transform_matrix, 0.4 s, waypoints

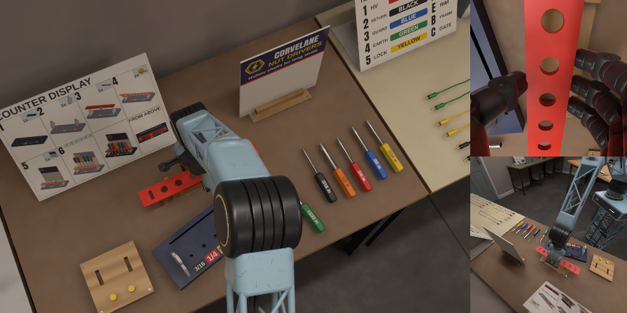R 703 352 883, -2 -4 -100, 71 70 -4, 42, tips 0 -34 175, 30 32 178, 0 32 178, -30 32 178. Base. Camera 207 113 2275, 38 11 -92, 30 -95 1
matrix: -0.699 0.715 -0.022 0.703 0.715 0.698 -0.037 0.352 -0.012 -0.041 -0.999 0.883; gripper: 0.042; thumb: 0.000 -0.034 0.175; index: 0.030 0.032 0.178; middle: 0.000 0.032 0.178; ring: -0.030 0.032 0.178
base: 0.000 0.000 0.000

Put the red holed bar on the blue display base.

matrix: -0.749 0.657 -0.085 0.631 0.663 0.740 -0.117 0.289 -0.014 -0.144 -0.990 0.940; gripper: 0.028; thumb: 0.000 -0.011 0.168; index: 0.030 0.021 0.175; middle: 0.000 0.019 0.175; ring: -0.030 0.020 0.175
